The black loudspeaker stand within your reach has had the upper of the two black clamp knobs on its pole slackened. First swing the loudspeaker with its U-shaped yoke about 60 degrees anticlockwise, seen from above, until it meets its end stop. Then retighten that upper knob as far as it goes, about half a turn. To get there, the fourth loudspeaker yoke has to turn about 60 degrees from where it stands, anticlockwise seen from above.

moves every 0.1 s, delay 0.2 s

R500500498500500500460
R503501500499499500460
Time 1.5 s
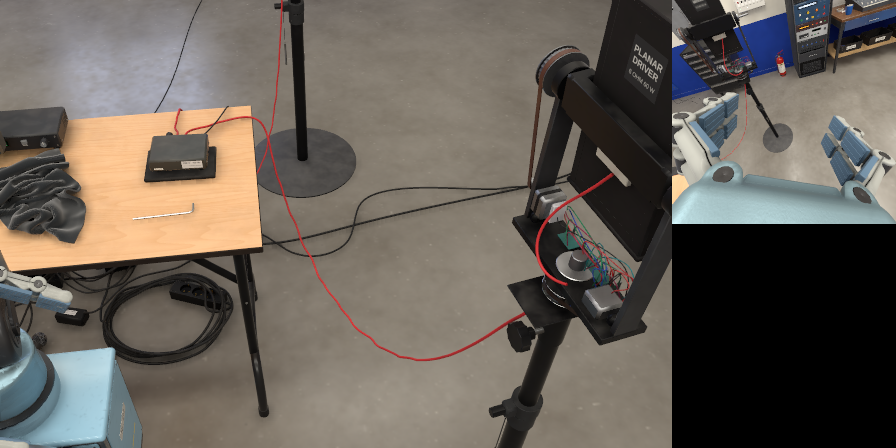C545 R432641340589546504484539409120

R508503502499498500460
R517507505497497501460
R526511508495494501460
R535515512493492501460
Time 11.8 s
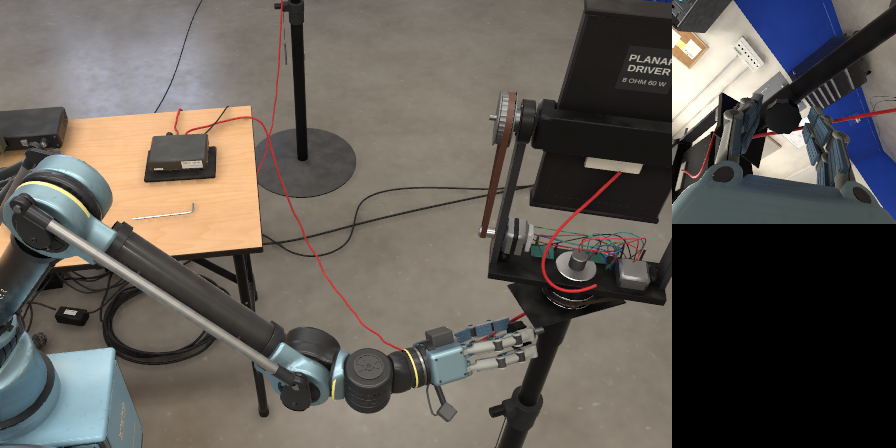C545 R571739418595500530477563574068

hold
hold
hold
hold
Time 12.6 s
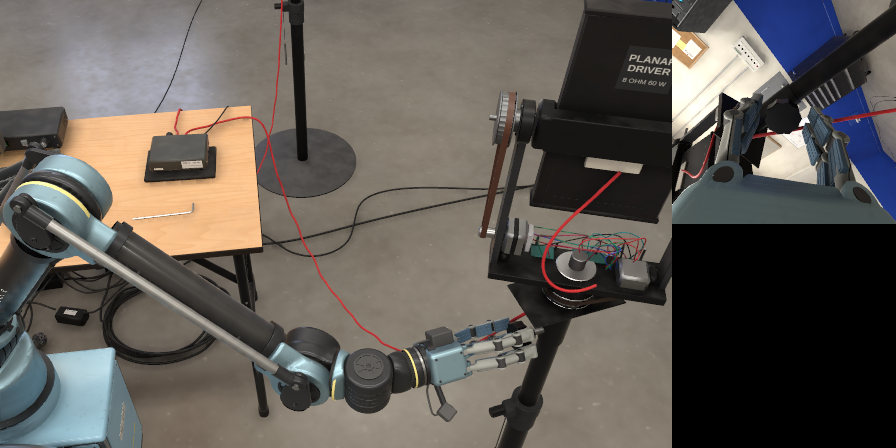C545 R571739418595500530477563574068

hold
R500499498500500500472
R499498498
hold
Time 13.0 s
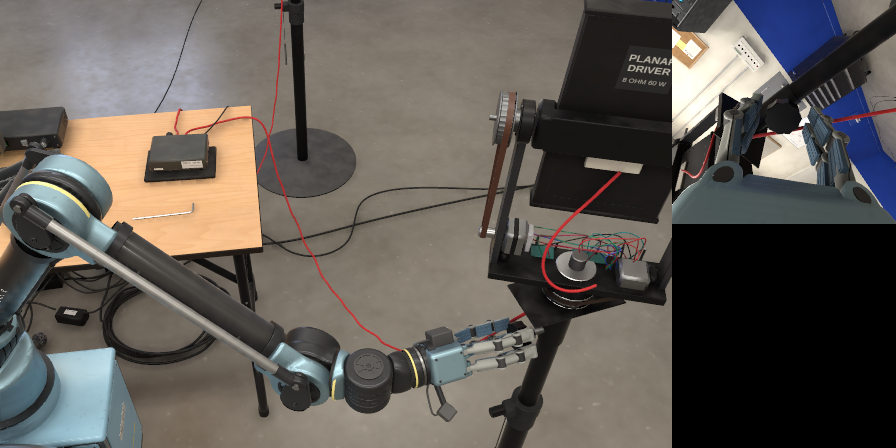C545 R571739418595500530477563574062

R500499499501500500500
R500499499505500502500
R500499499513500504500
R500499499526500509500
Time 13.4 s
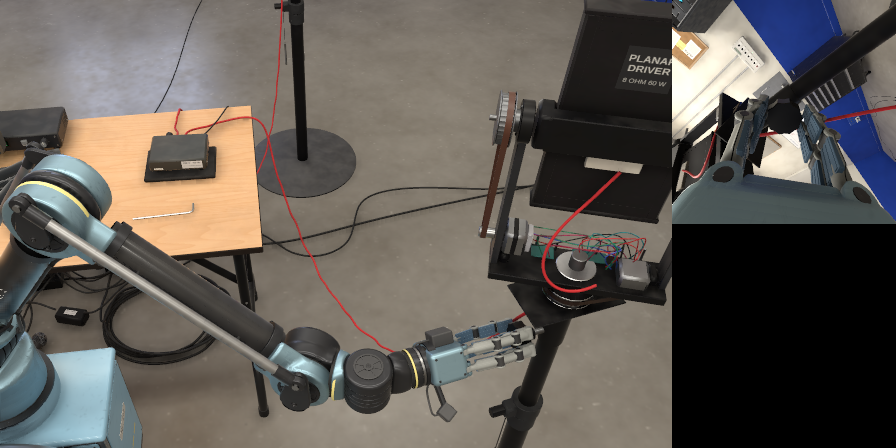C545 R571739417596500530476561575052

R500499499539500513500
R500499499547500515500
R500499499550500517500
R500499499552500518500
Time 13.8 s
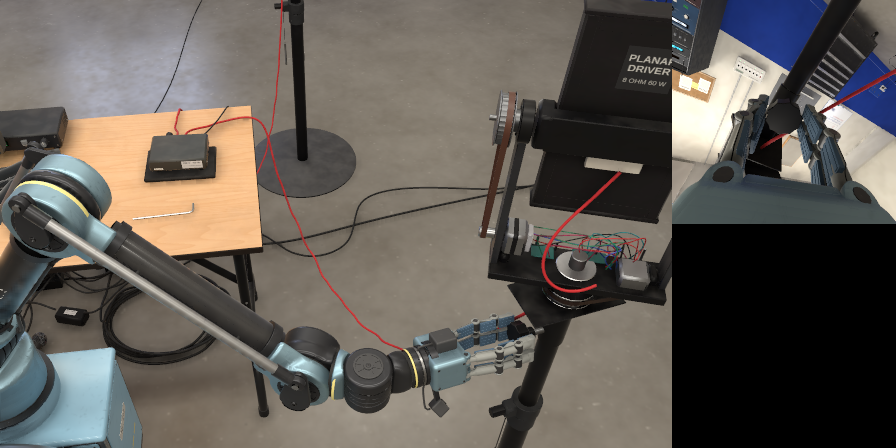C545 R571739417596500530471511595052

R500499499552500517500
R500499499552501517500
R500499499552500517500
R500499499553500518500
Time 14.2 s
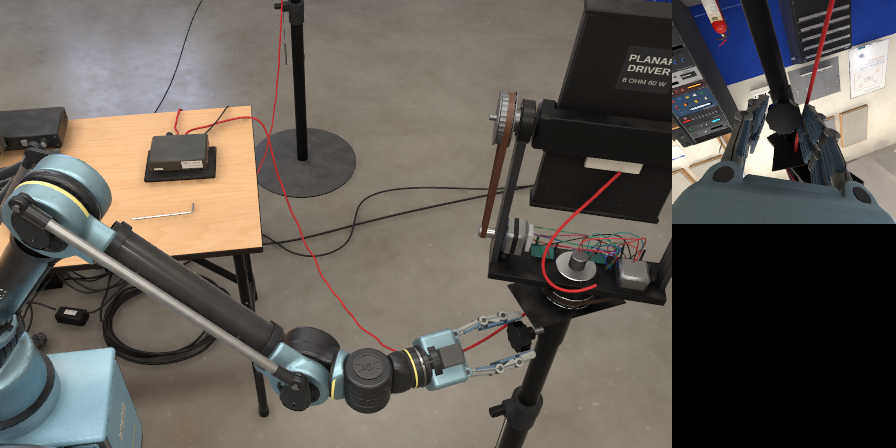C545 R571739417595500530476443579052

R500499499553501518500
R500499499552501518500
R500499499551500518500
R500499498550500517500
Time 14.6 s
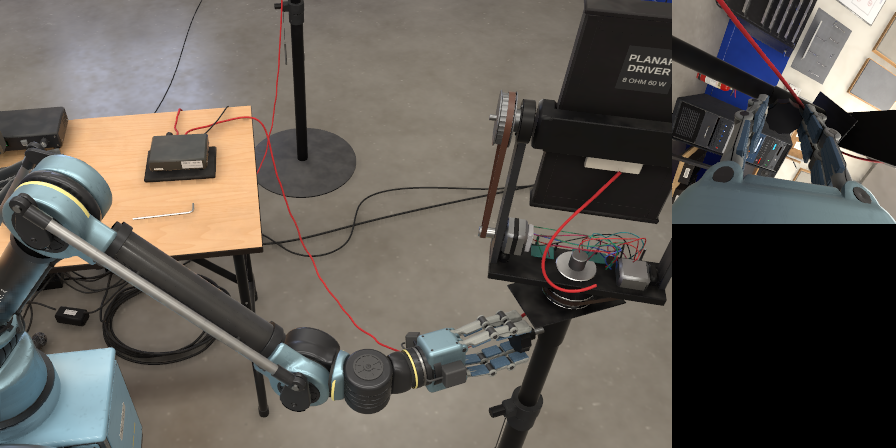C545 R571739417596500530498400504052

R500499498547500517500
R500499498542500515500
R500499498535500513500
R500499498526500510500
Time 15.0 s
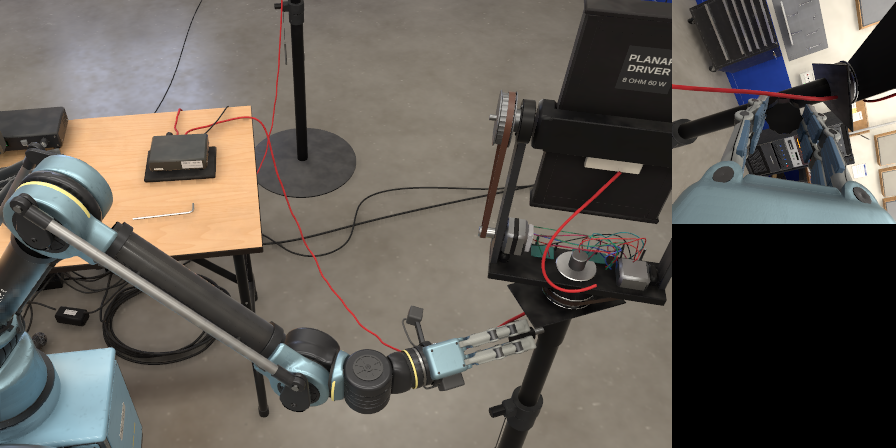C545 R571739418596499529518423439052

R500499498518500507500
R500499498511499505500
hold
R499499499504500501500
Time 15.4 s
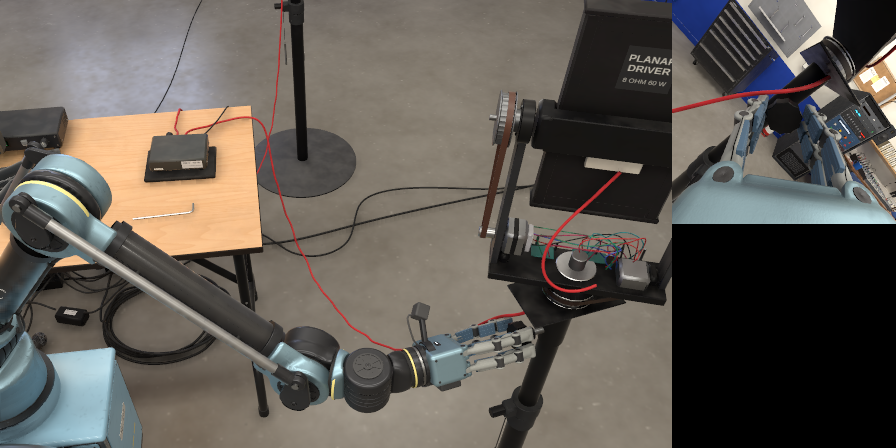C545 R571739417596501529524443421052

hold
hold
hold
hold
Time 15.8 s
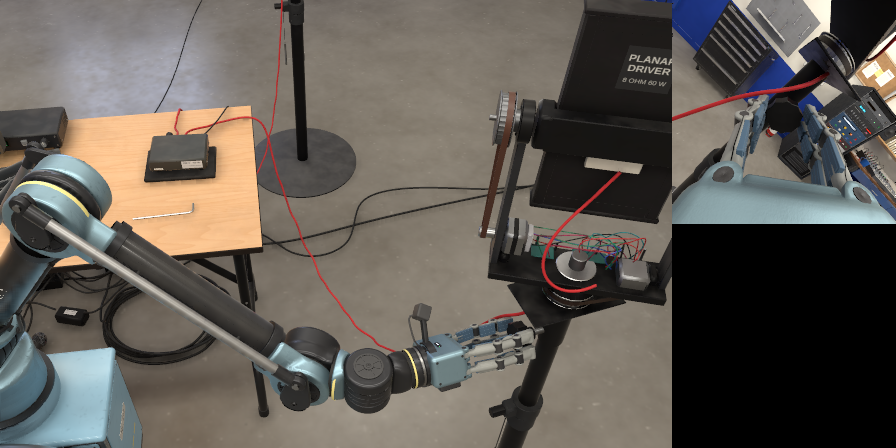C545 R571739417596501529525445420052

hold
hold
hold
hold
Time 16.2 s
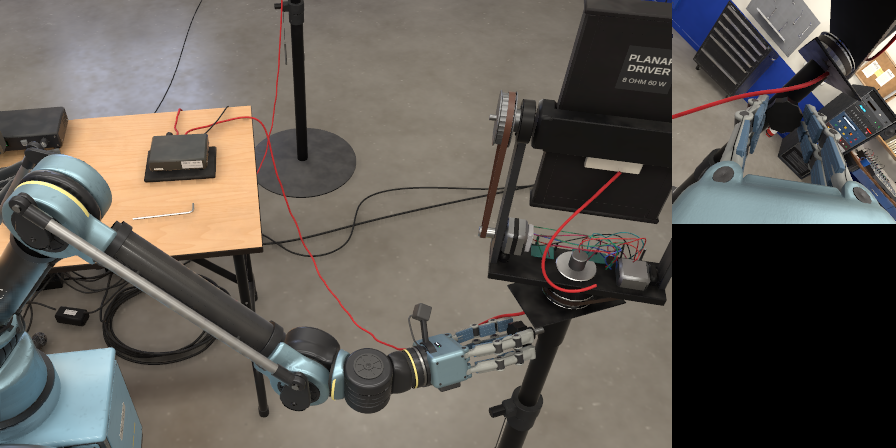C545 R571739417596501529525446420052

hold
hold
hold
hold
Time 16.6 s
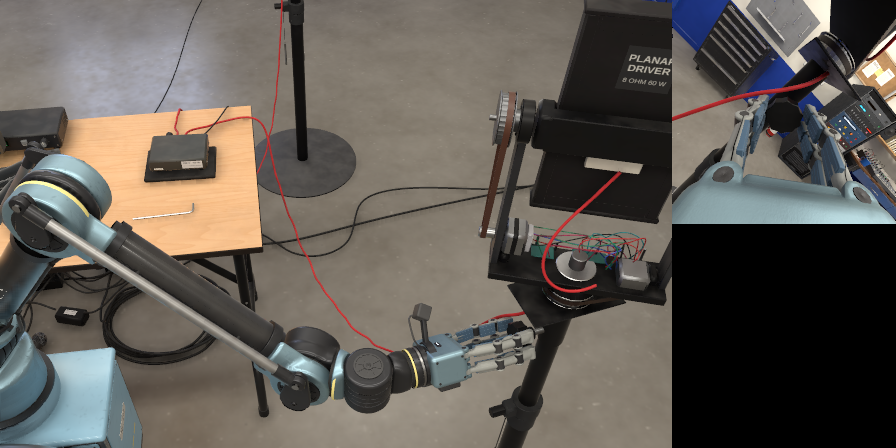C545 R571739417596501529525446420052

hold
hold
hold
hold
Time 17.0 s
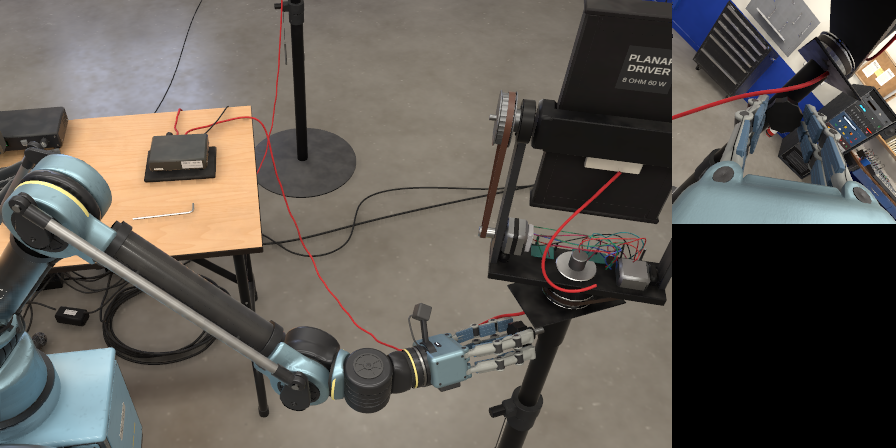C545 R571739417596501529525446420052

hold
hold
hold
hold
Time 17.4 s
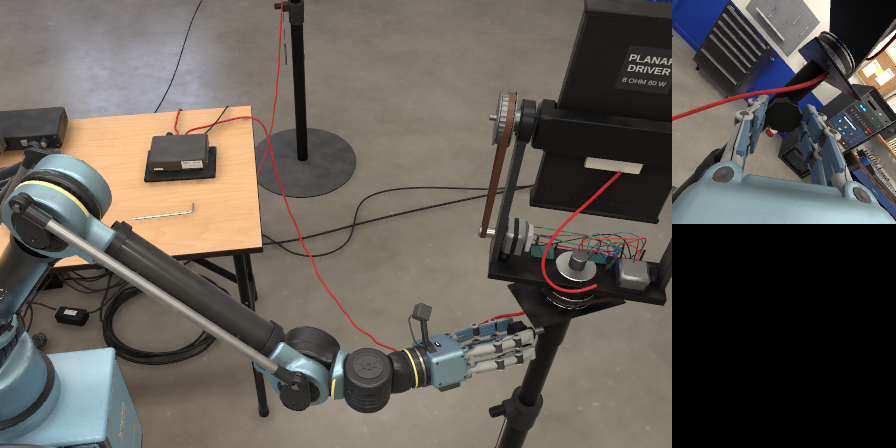C545 R571739417596501529525446420052

hold
R499498500501499500523
hold
hold
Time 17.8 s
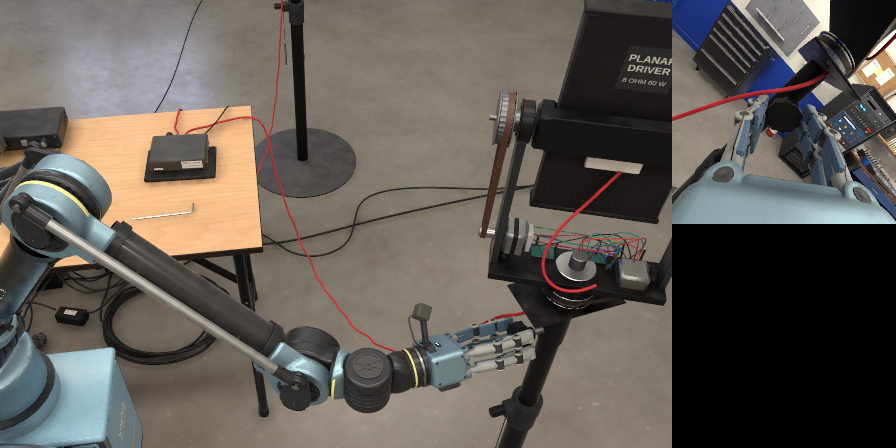C545 R571739417596501529525446419056

R500500499500500499500
hold
R496500498500500500500
R491500496
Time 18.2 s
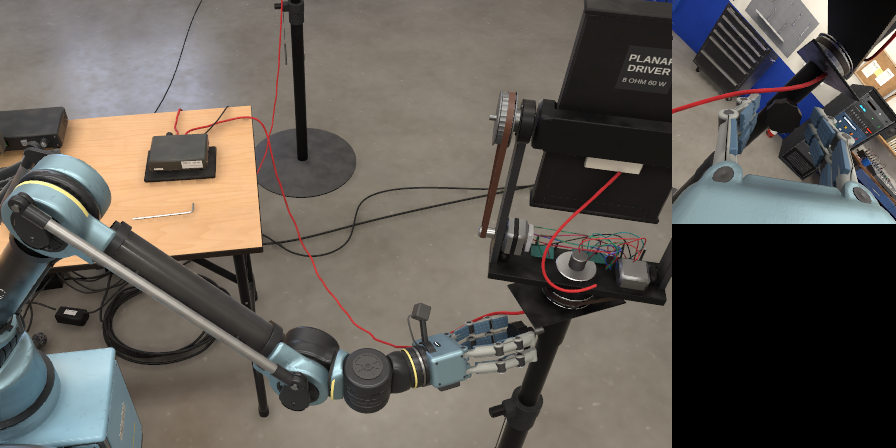C545 R570739417596500529525446419075

R481499493
R472499490
R465499487
R463500486
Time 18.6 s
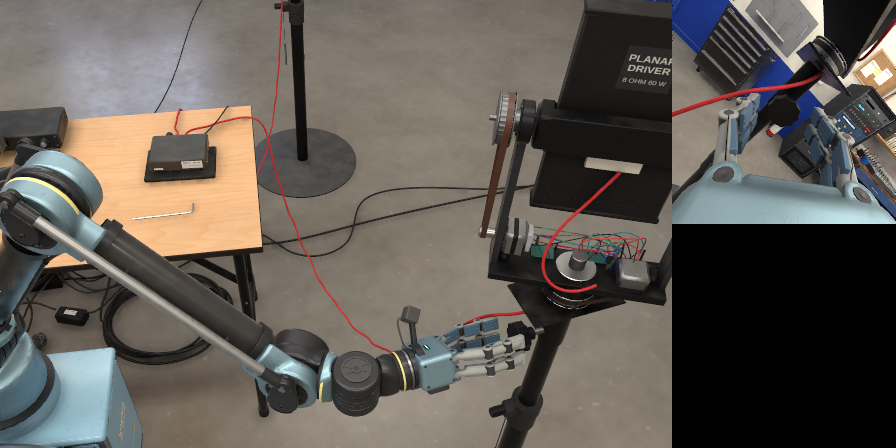C545 R562739415596500529525446419075

R464500486
R467500487
R475499490
R484499494
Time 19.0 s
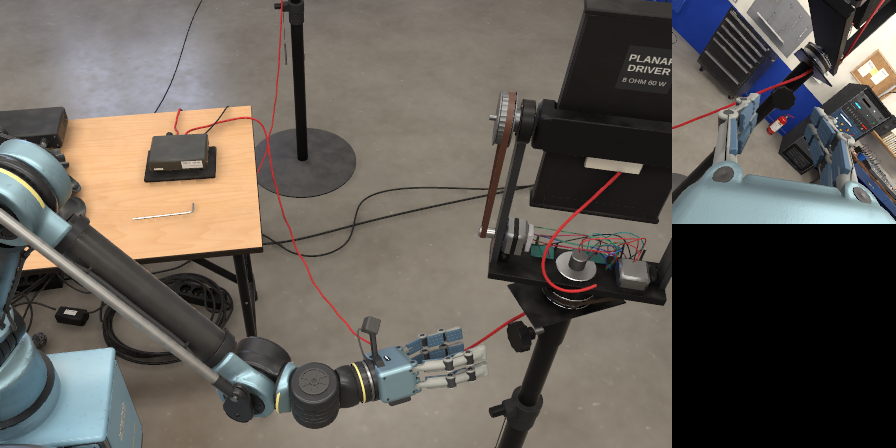C545 R546739410596500529525446419075

R492500496
hold
hold
hold
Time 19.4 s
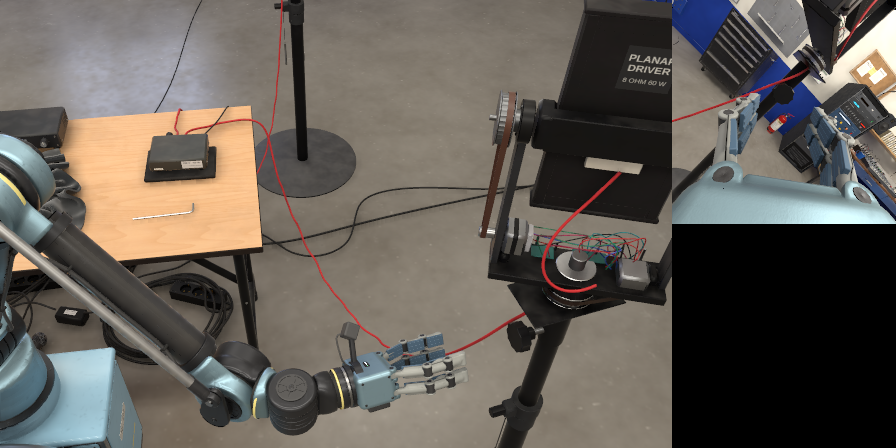C545 R542739409596500529525446419075

hold
hold
hold
R500499500
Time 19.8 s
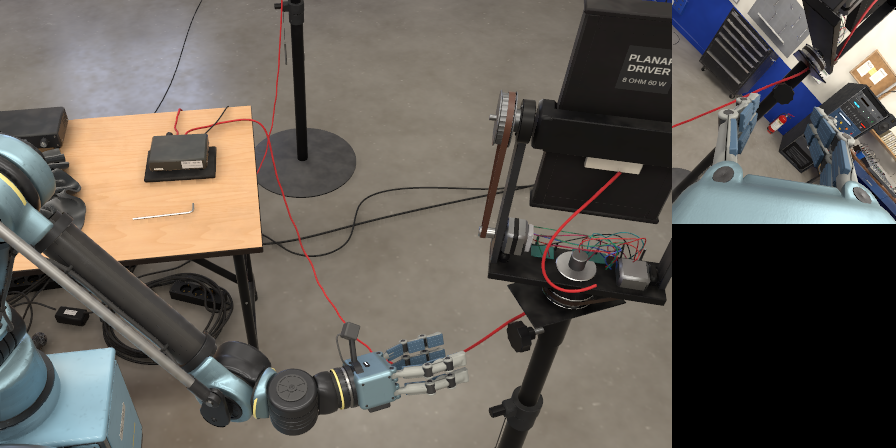C545 R542739409596500529525446419075

hold
hold
hold
hold
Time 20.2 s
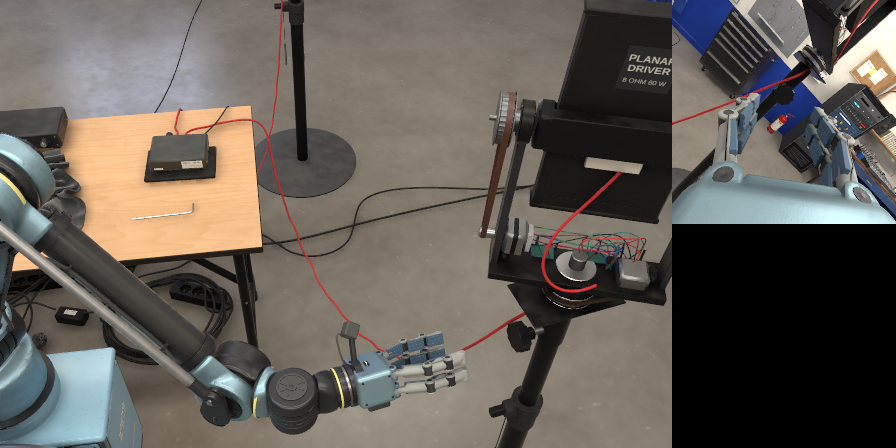C545 R542739409596500529525446419075

hold
hold
hold
hold
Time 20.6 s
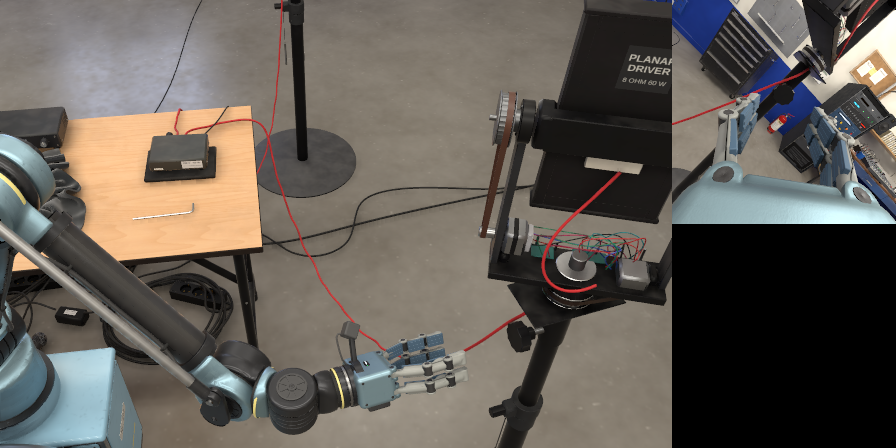C545 R542739409596500529525446419075

hold
hold
hold
hold
